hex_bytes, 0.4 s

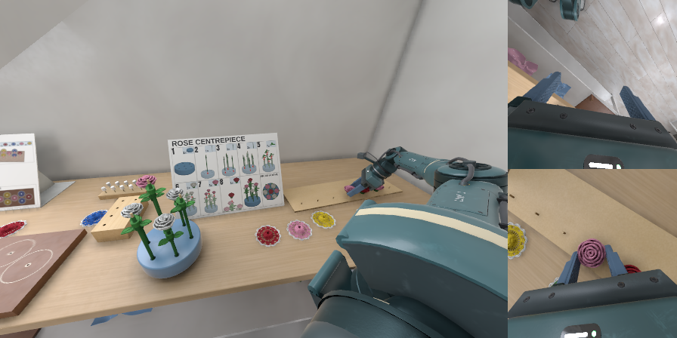R 419 441 586, -43 87 24, 49 0 87, 45. L -453 292 -89, 0 100 0, -73 0 -68, 110. Base. Head -43 30. Camera 481, 0 50 87, 100 0 0

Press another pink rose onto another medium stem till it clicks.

A8C55876D83B7FB78CAE4800800800800800800000800800800800800
